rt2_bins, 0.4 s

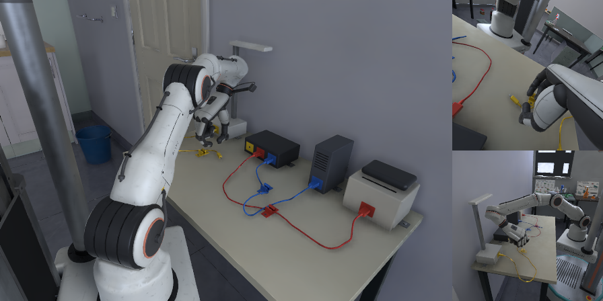R 358 477 36, 5 -14 -99, -93 -37 1, 9, tips 24 45 154, 25 89 157, 9 62 105, -14 57 94, -30 55 84. Base. Camera 117 -435 530, 26 84 -48, 96 -29 2

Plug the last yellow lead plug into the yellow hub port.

0 130 129 127 127 127 120 239 128 128 128 128 128 128 128 128 128 128 128 128 128 128 128 128 128 128
